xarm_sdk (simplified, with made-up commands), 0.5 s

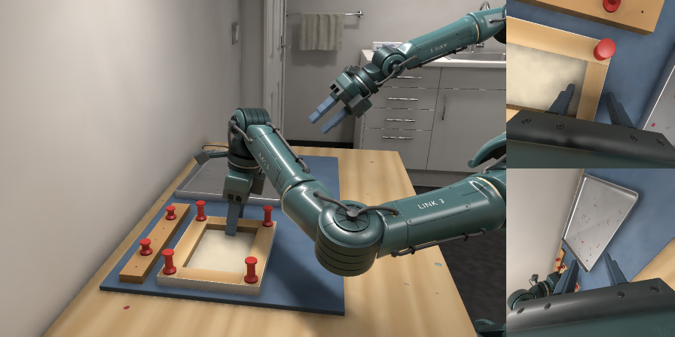R 529 160 169, 48 54 -70, -1 -79 -61, 46. L 481 469 29, 13 10 -99, 63 -78 0, 58. Base. Camera -144 966 457, 70 -61 -36, -66 -75 0
right.set_servo_cartesian([529.3, 159.6, 168.8, -138.6, -21.8, -18.7])
right.set_gripper_position(355)
left.set_servo_cartesian([480.9, 468.8, 29.0, -179.9, -9.4, 38.7])
left.set_gripper_position(450)
base.move(0.0, 0.0, 0.0)

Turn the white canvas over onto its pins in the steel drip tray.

right.set_servo_cartesian([529.4, 159.6, 168.8, -138.6, -21.8, -18.7])
left.set_servo_cartesian([480.9, 468.8, 29.3, -179.9, -9.4, 38.7])
left.set_gripper_position(0)
base.move(-0.2, -0.1, 0.0)
